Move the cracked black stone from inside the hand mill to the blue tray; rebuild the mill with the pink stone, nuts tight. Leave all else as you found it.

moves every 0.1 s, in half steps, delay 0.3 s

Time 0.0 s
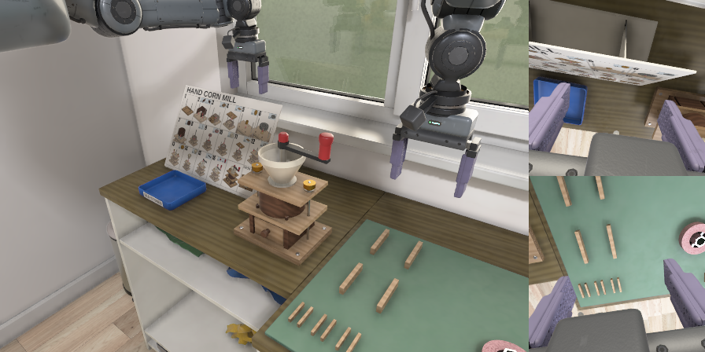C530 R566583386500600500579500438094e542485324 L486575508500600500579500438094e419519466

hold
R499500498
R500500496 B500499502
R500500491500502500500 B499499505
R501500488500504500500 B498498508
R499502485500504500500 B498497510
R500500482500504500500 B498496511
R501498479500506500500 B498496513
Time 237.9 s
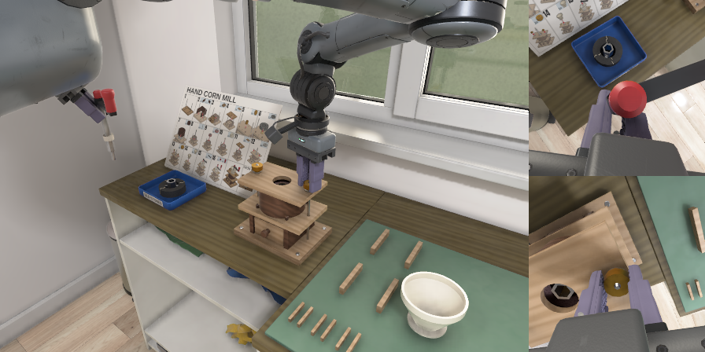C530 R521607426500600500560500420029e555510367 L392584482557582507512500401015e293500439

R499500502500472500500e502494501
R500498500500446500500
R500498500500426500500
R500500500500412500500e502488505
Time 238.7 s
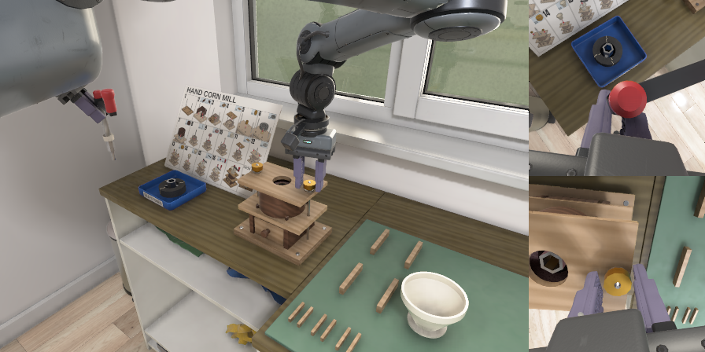C530 R521607426500600500596500471035e555508368 L392584482557582507512500401015e293500439

R500500500500418500500
R500500500500434500466e501490503
R500500500500462500500
hold
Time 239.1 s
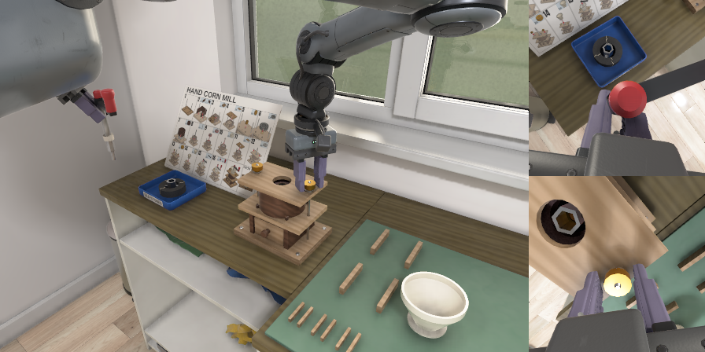C530 R521607426500600500592500540035e555507369 L392584482557582507512500401015e293500439

hold
hold
hold
R500500500500506500500
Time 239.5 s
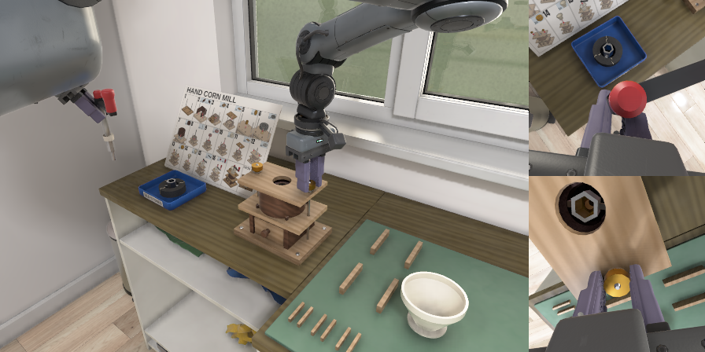C530 R521607426500600500580500560026e555506369 L392584482557582507512500401015e293500439

R500500500500530500500
R500500500500558500500
R500500500500570500500
R500500500500570500500
R500500500500546500500
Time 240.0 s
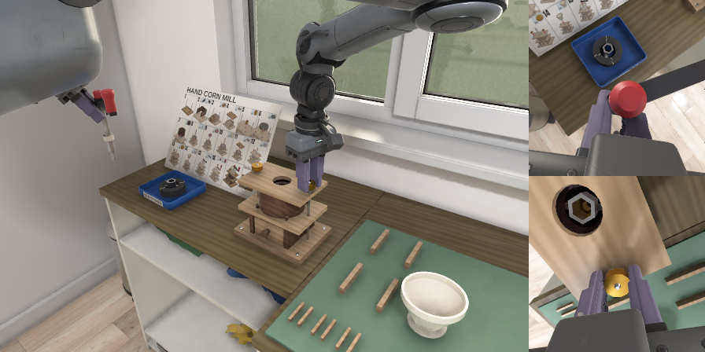C530 R521607426500600500585500553025e555506369 L392584482557582507512500401015e293500439

R500500500500520500500
hold
hold
R500500500500532500500
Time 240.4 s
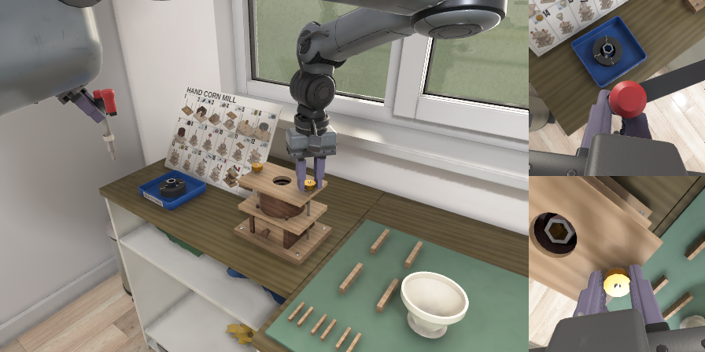C530 R521607426500600500599500513027e555508369 L392584482557582507512500401015e293500439

R500500500500562500500e500500500
R499500502500572500500
R499500502500568500500
R500500500500544500500
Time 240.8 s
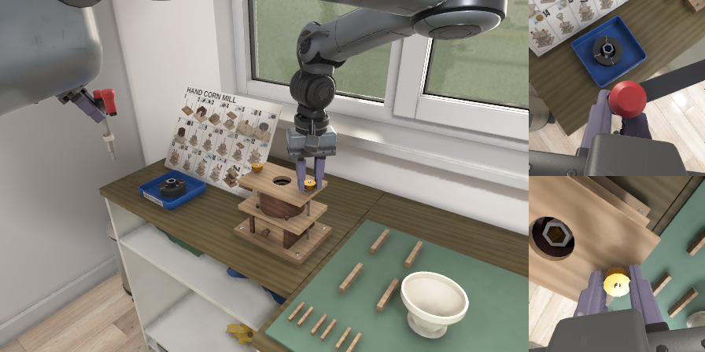C530 R521607426500600500600500503027e555508368 L392584482557582507512500401015e293500439

R500500500
hold
hold
R500500500500504500510
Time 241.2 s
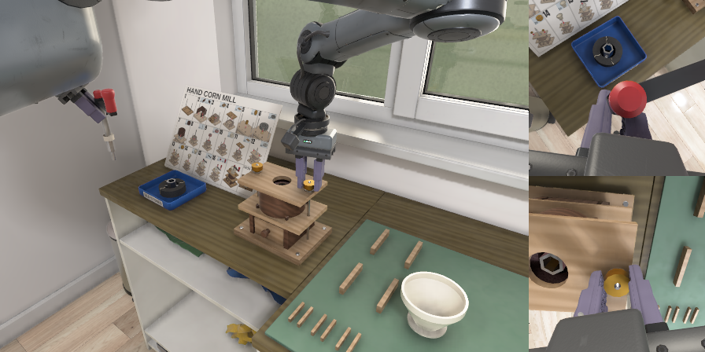C530 R521607426500600500592500460026e555509368 L392584482557582507512500401015e293500439

hold
hold
hold
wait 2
R499492502
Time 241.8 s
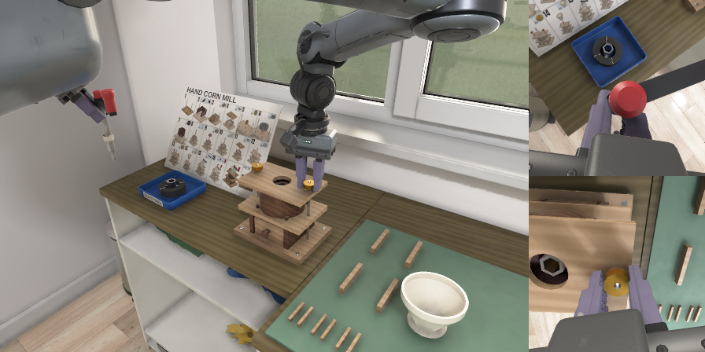C530 R521607426500600500591500459029e555509368 L392584482557582507512500401015e293500439

R499476502
R504464493500496500492
R512462479500490500500
R523472458500480500500
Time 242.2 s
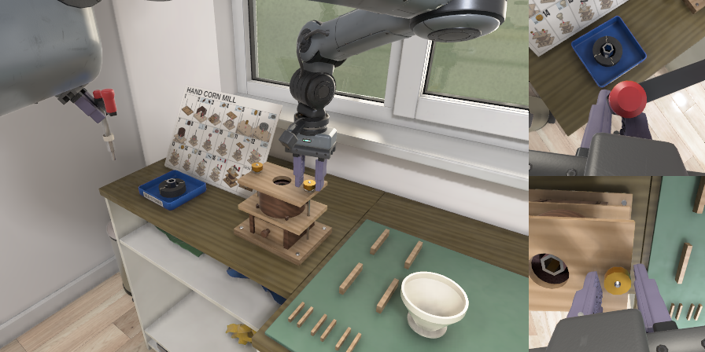C530 R521605426500600500591500458036e555509368 L392584482557582507512500401015e293500439

R537488434500466500500
R547502416500458500500
R550512411500454500500
R548518414500452500500
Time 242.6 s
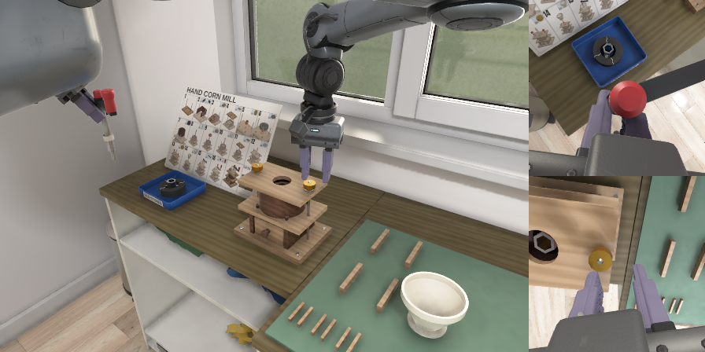C530 R525598420500600500595500468028e557505362 L392583482557582507512500401015e293500439

R547522416500450500500
R547524416500450500500
R548526414500452500500
R548526414500452500500
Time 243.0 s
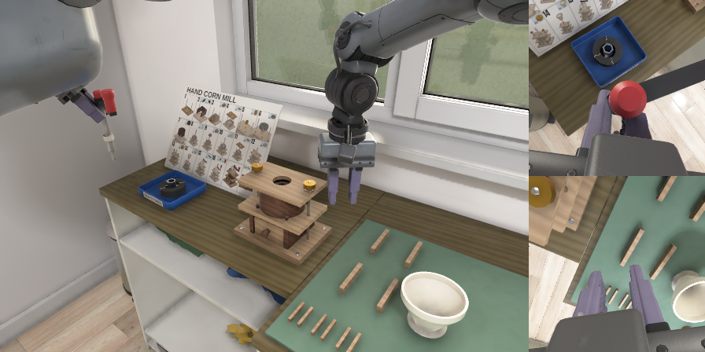C530 R536601400500600500600500503028e559500341 L392584482557582507512500401015e293500439

R548526414500452500500
R548526414500454500500e483476440
R547526416500454500500e481480444
R545524420500454500500
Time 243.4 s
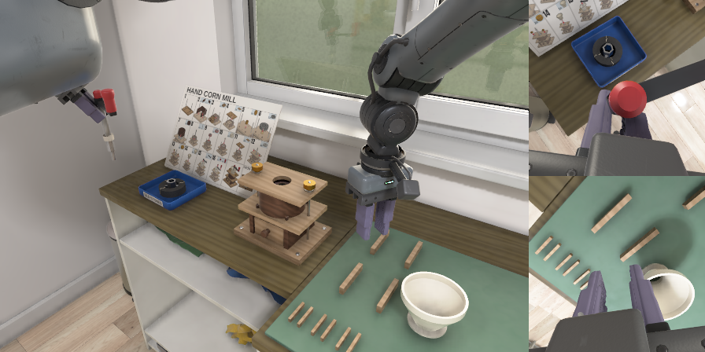C530 R546607381500600500592500539028e556495324 L392584482557582507512500401015e293500439

R544522426500458500500
R534518439500466500500
R524512456500476500500
R513508477501486498500
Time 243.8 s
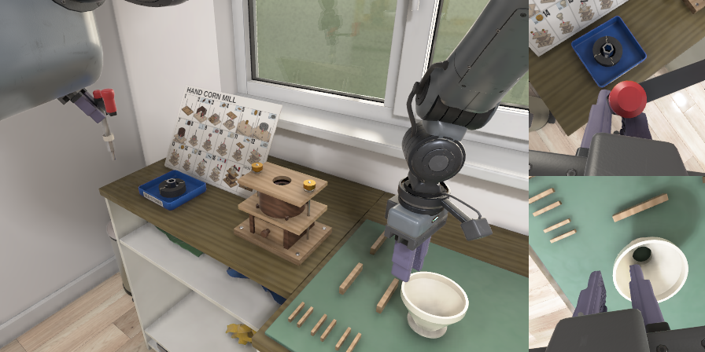C530 R557613363500600500573500568028e552490313 L392583482557582507512500401015e293501439

R505504491501494498500
hold
hold
R501512503
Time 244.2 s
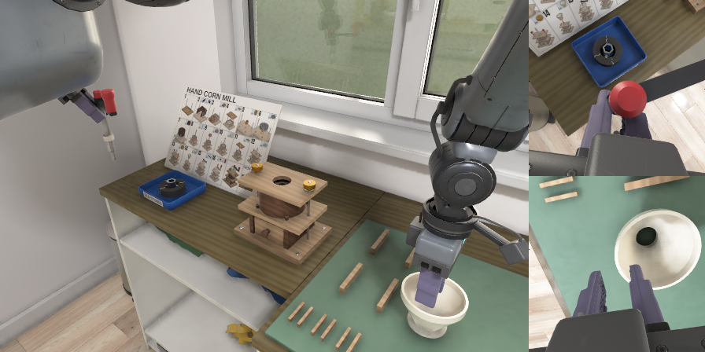C530 R561615355500600500562500579028e551487309 L392584482557582507512500401015e293501439

R501526503
R499532502
R499532502
R500530500
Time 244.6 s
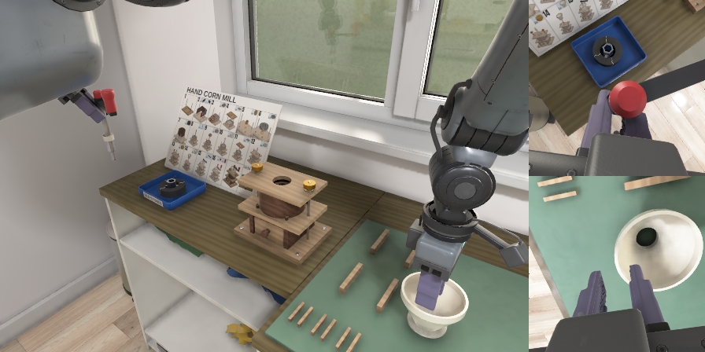C530 R561617355500600500562500579028e551488310 L392584482557582507512500401015e293501439

R500528500
R500524500
R500520500
R500512500
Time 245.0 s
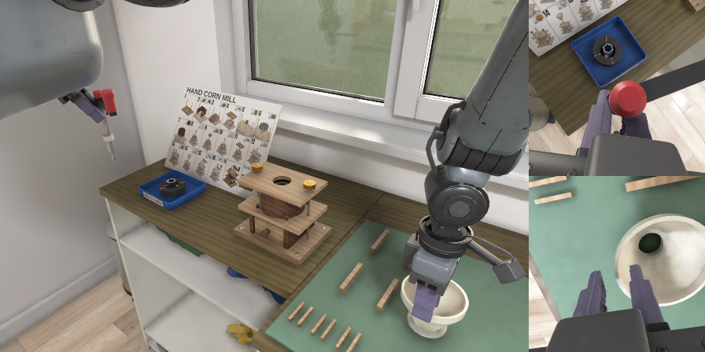C530 R561624355500600500562500579028e553491314 L392584482557582507512500401015e293501439

R499504502
hold
hold
R500500500500500500472
